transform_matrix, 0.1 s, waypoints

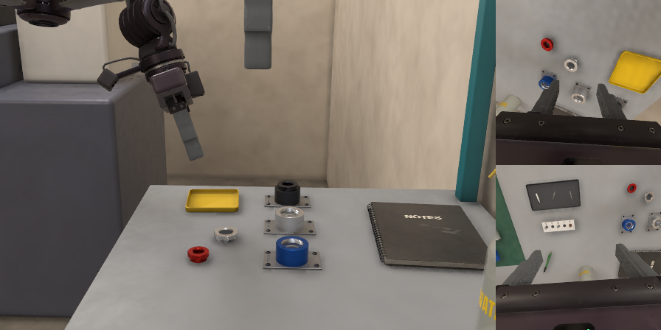R 556 -58 1165, 0 0 -100, 0 100 0, 110. L 454 253 974, 35 -23 -91, -10 95 -28, 56. Camera 564 -561 1217, -4 95 -31, 100 4 0
right matrix: -1.000 0.000 -0.001 0.556 0.000 1.000 -0.002 -0.058 0.001 -0.002 -1.000 1.165; gripper: 0.110
left matrix: -0.931 -0.103 0.349 0.454 -0.191 0.955 -0.229 0.253 -0.310 -0.280 -0.909 0.974; gripper: 0.056

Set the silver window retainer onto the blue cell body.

right matrix: -1.000 0.000 0.000 0.556 0.000 1.000 0.000 -0.058 0.000 0.000 -1.000 1.165
left matrix: -0.957 -0.159 0.243 0.478 -0.201 0.966 -0.162 0.230 -0.209 -0.203 -0.957 0.941
